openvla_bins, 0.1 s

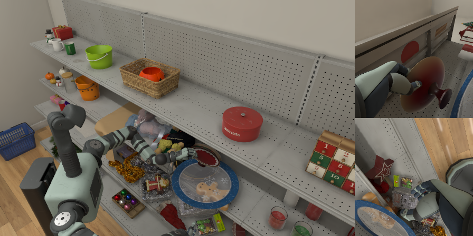R 83 534 1247, 52 -38 77, -6 88 48, 44, tips 13 11 104, 17 67 105, 3 68 105, -11 68 102. L 106 224 1481, 89 22 41, -44 65 62, 0, tips 15 -35 103, 17 -45 105, 5 -42 104, -10 -40 101. Camera 2079, 0 -82 -58

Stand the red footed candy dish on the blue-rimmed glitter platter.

128 128 128 128 128 128 138 128 128 128 128 128 128 128 128 128 128 128 128 133 138 117 124 129 128 0 128 128 128 128 128 128 128 128 128 128 128 128
